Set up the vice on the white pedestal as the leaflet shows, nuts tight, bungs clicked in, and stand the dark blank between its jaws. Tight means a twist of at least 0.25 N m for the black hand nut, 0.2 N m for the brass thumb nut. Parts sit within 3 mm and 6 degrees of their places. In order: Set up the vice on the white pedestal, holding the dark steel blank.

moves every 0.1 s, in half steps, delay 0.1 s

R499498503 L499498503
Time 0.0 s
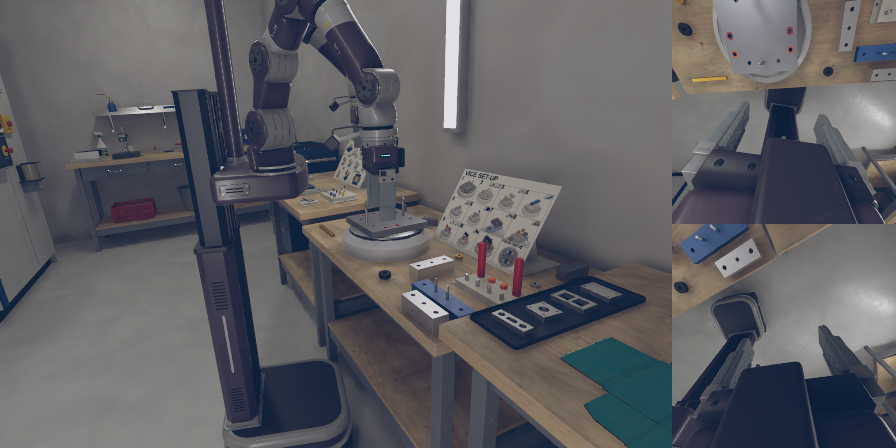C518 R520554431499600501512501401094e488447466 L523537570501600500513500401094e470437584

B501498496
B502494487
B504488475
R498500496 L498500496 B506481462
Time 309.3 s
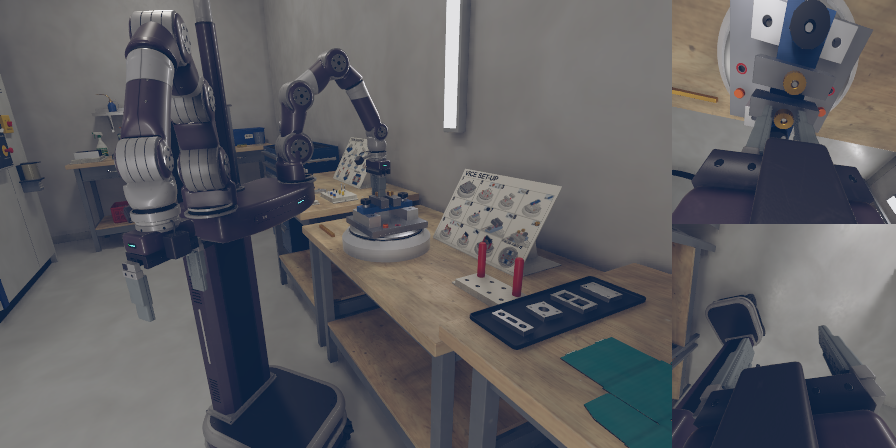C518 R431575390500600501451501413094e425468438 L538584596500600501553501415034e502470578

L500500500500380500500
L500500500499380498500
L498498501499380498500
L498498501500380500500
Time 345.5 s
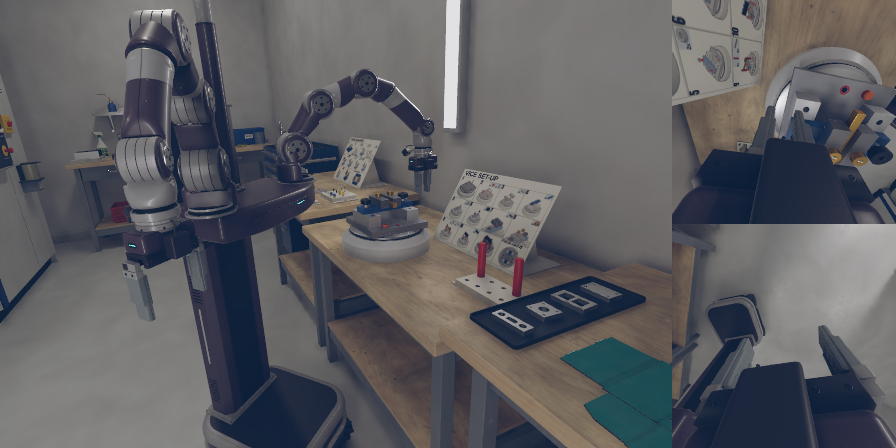C518 R431575390500600501451501413094e425468438 L580583595501600500408501461026e525486578

B501501493
B503502482
B506502469
B508503458
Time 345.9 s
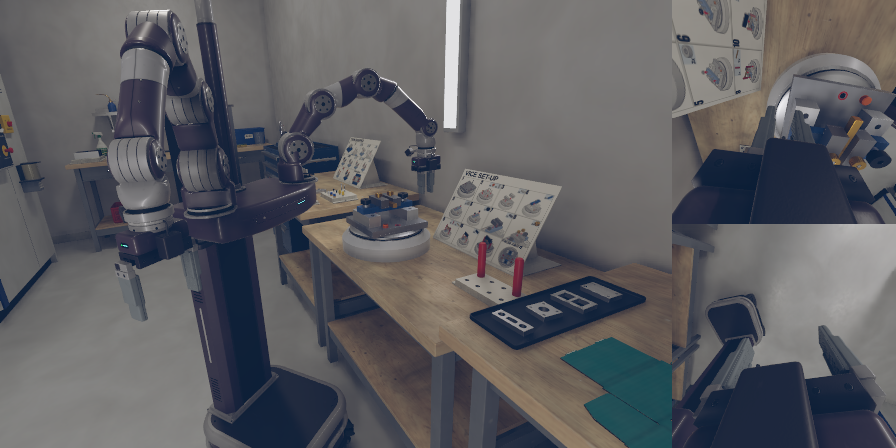C518 R427575390500600501448501415094e424468438 L583583590501600500406501465026e527486576

B510504447
B511505437
B512506430
B513506426
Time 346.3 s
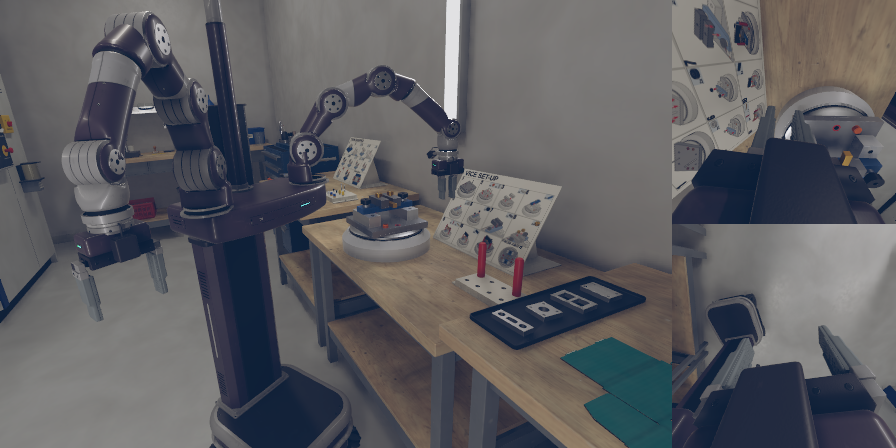C518 R409575392500600501435501424094e415468439 L596583562501600500402501481026e537486560

B514506423
B514506423
B514506424
B513505428
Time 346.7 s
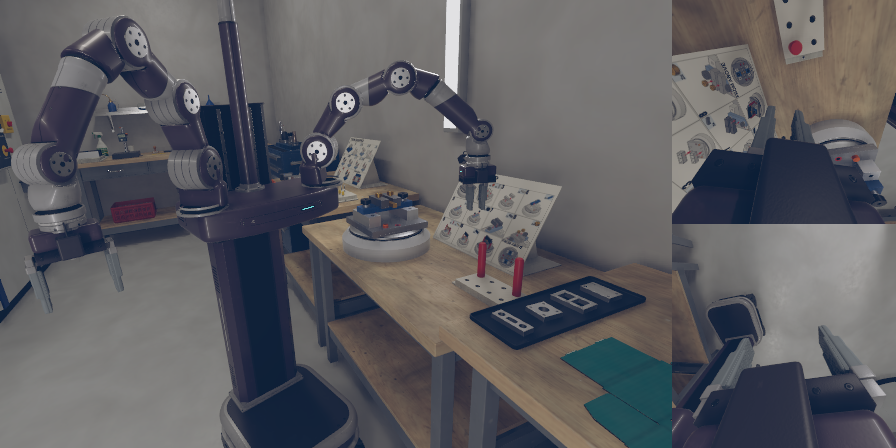C518 R385575400500600501419501441094e402468444 L606583523501600500400501504026e548486534

B512505436
B510504444
B508504454
B506503465
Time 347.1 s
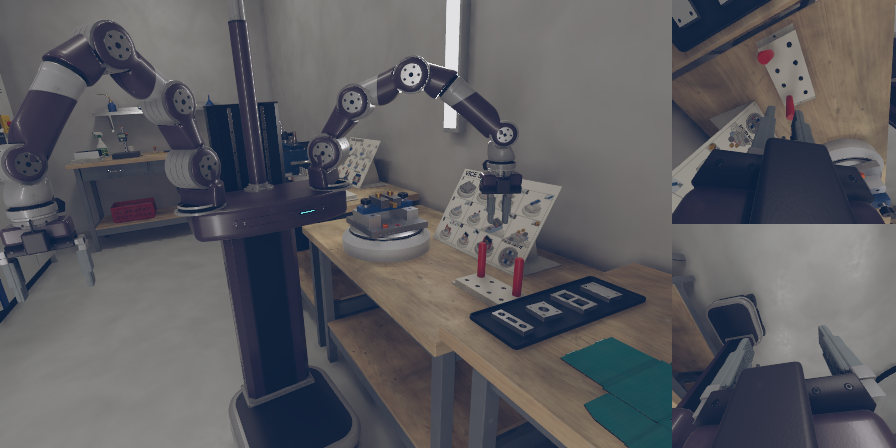C518 R368575409500600501410501457094e392468451 L607583490501600500402501522026e553486510

B504502478
hold
hold
hold
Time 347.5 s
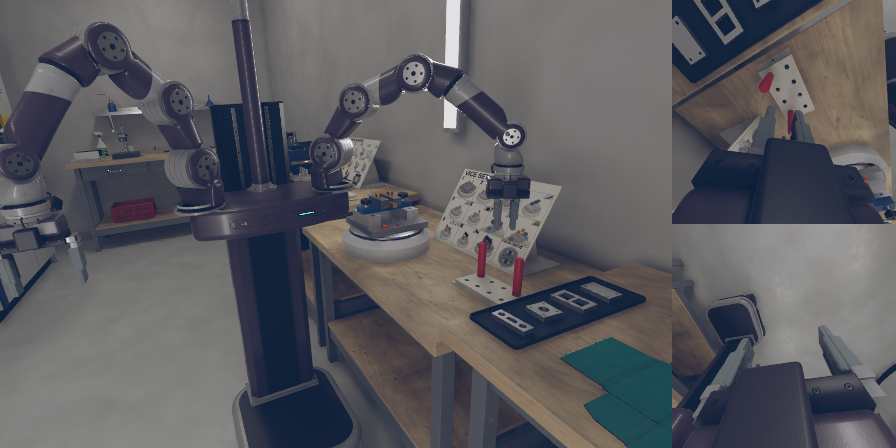C518 R363575413500600501407501462094e388468454 L607583481501600500404501527026e553486501

hold
hold
hold
hold
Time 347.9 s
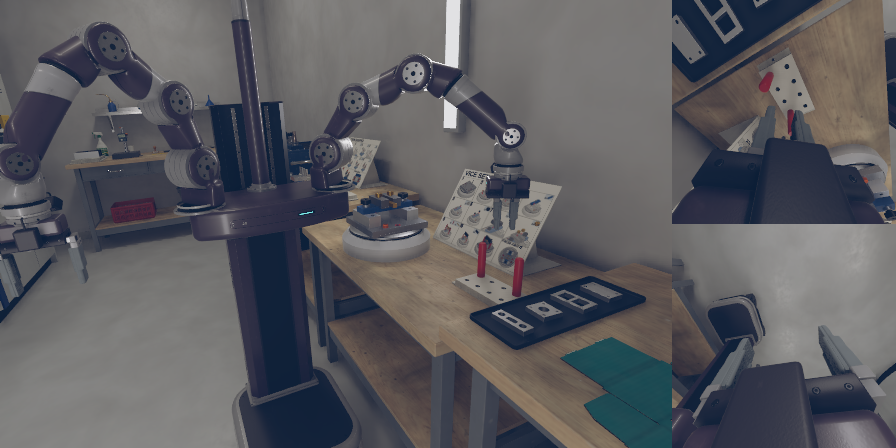C518 R363575413500600501408501462094e388468454 L607583481501600500404501527026e554486502

hold
L509514496500500500512
L520532492
L533550486
L539558484
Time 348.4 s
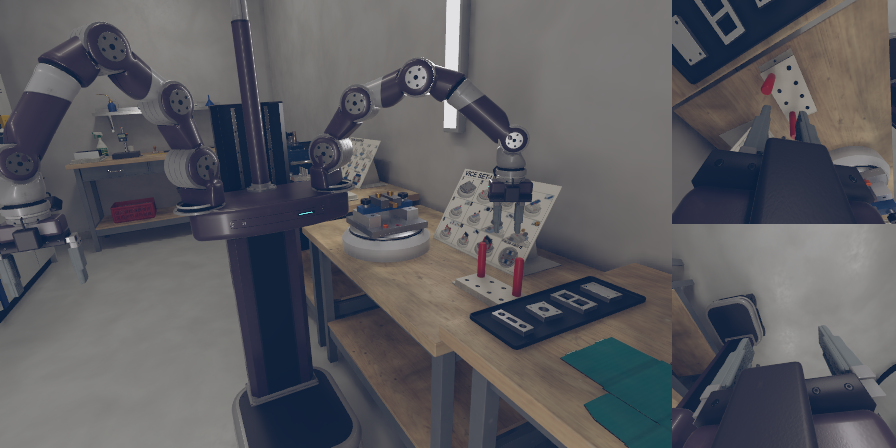C518 R363575413500600501408501462094e388468454 L609586480500600500404501527038e556490501

L533552486502500499500
L524536490
L511518495
hold
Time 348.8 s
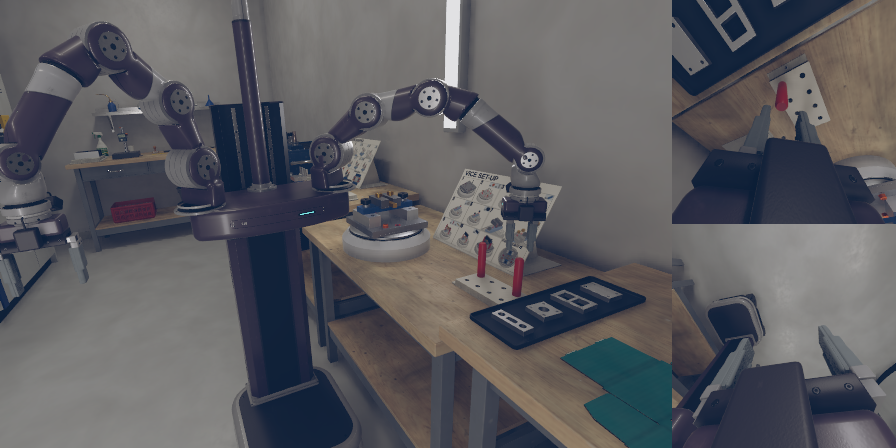C518 R363575413500600501408501462094e388468454 L616597477500600501404500527038e563501497

hold
hold
L500498500
hold
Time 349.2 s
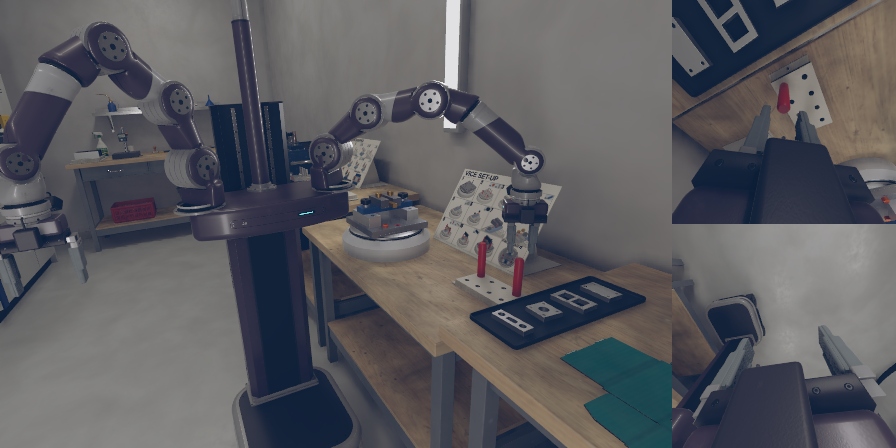C518 R363575413500600501408501462094e388468454 L616598477501600501404500527038e563502497

L501508502
L499524503497498499500
L498536501
L498538501
